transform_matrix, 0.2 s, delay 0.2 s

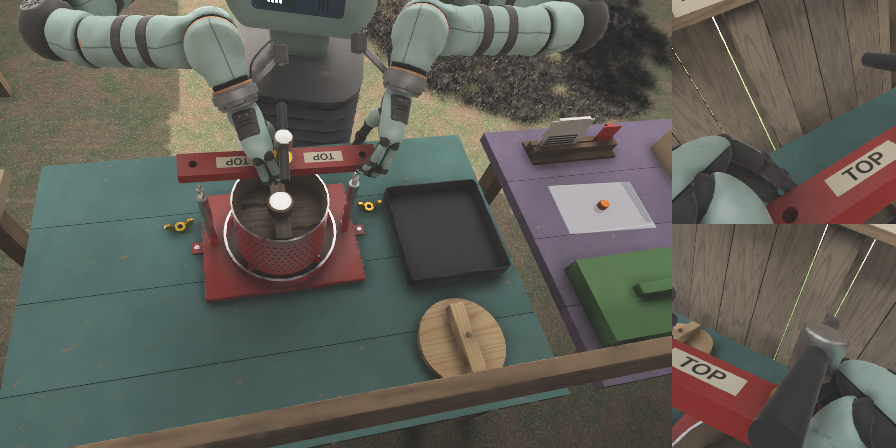R 506 12 229, -7 41 -91, 98 17 0, 11, tips 12 26 102, 13 54 103, 1 47 103. L 480 136 247, 10 -41 -91, -97 -24 0, 36, tips 14 -11 105, 19 -60 106, 3 -60 106. Base. Camera 931 62 775, -52 6 -85, -5 99 10
right matrix: -0.160 0.985 -0.067 0.506 0.897 0.173 0.407 0.012 0.412 0.005 -0.911 0.229; gripper: 0.011; thumb: 0.012 0.026 0.102; index: 0.013 0.054 0.103; middle: 0.001 0.047 0.103
left matrix: 0.215 -0.972 0.098 0.480 -0.880 -0.237 -0.411 0.136 0.423 0.002 -0.906 0.247; gripper: 0.036; thumb: 0.014 -0.011 0.105; index: 0.019 -0.060 0.106; middle: 0.003 -0.060 0.106
base: 0.000 0.000 0.000

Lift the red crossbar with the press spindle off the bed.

right matrix: -0.155 0.986 -0.065 0.511 0.898 0.168 0.407 -0.008 0.412 0.005 -0.911 0.238; gripper: 0.000; thumb: 0.017 0.055 0.088; index: 0.017 0.033 0.094; middle: 0.004 0.036 0.098
left matrix: 0.145 -0.985 0.095 0.475 -0.912 -0.170 -0.372 0.149 0.383 -0.032 -0.923 0.258; gripper: 0.055; thumb: 0.013 -0.004 0.104; index: 0.018 -0.076 0.105; middle: 0.003 -0.073 0.105
